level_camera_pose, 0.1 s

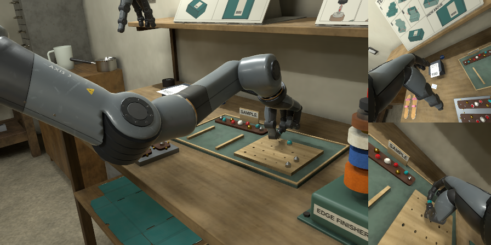R 219 362 811, 1 100 0, 73 0 68, 1, tips 17 33 108, 25 56 109, 6 44 66, -13 41 59. L -140 68 989, 0 100 0, -57 0 -82, 96, tips 17 13 122, 29 -106 123, 6 -107 125, -18 -107 121. Camera 392, -3 35 94, 100 8 0
R555590453501600500573500568001t500500500i500500500m500500500r500500500 L465517497500600500443500418096t500500500i500500500m500500500r500500500

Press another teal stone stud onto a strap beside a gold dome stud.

R549587455501600499574500567000t500504499i500497499m500500501
